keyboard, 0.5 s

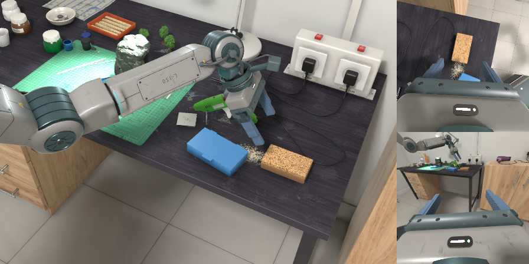R 167 687 -70, 5 10 99, 100 -3 -4, 110. L 160 680 715, 49 86 -15, -35 3 -94, 91. Camera 807, 1 70 71, 100 -2 0

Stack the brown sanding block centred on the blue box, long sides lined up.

R> f49
